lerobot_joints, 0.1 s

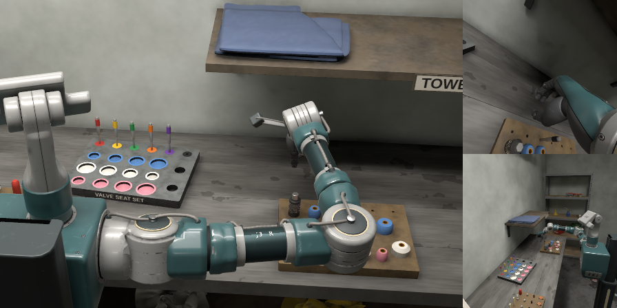R joints 78 83 -68 100 71 -60 28, 559 -435 139, 12 -1 -99, 98 -13 12, 21, tips 15 29 124, 24 65 125, 6 65 125, -10 40 66, -21 39 60. Torso joints 594. Base. Camera -797 -336 1058, 83 3 -56, 5 -100 2
{"j1.pos": 77.6, "j2.pos": 82.7, "j3.pos": -67.9, "j4.pos": 99.6, "j5.pos": 71.0, "j6.pos": -60.0, "j7.pos": 27.6, "grip.pos": 22, "thumb_x.pos": 15.2, "thumb_y.pos": 29.0, "thumb_z.pos": 124.4, "index_x.pos": 23.6, "index_y.pos": 64.6, "index_z.pos": 125.4, "middle_x.pos": 6.4, "middle_y.pos": 64.9, "middle_z.pos": 125.4, "ring_x.pos": -9.6, "ring_y.pos": 40.1, "ring_z.pos": 65.7, "little_x.pos": -21.5, "little_y.pos": 38.6, "little_z.pos": 59.6, "t1.pos": 593.5, "forward.pos": 0.0, "left.pos": 0.0, "turn_left.pos": 0.0}

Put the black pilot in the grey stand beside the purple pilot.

{"j1.pos": 76.8, "j2.pos": 87.1, "j3.pos": -66.9, "j4.pos": 96.6, "j5.pos": 74.7, "j6.pos": -59.8, "j7.pos": 22.7, "grip.pos": 22, "thumb_x.pos": 15.3, "thumb_y.pos": 29.0, "thumb_z.pos": 124.4, "index_x.pos": 24.1, "index_y.pos": 65.0, "index_z.pos": 125.4, "middle_x.pos": 6.4, "middle_y.pos": 65.2, "middle_z.pos": 125.4, "ring_x.pos": -9.7, "ring_y.pos": 40.2, "ring_z.pos": 65.9, "little_x.pos": -20.8, "little_y.pos": 39.4, "little_z.pos": 58.9, "t1.pos": 593.5, "forward.pos": 0.0, "left.pos": 0.0, "turn_left.pos": 0.0}
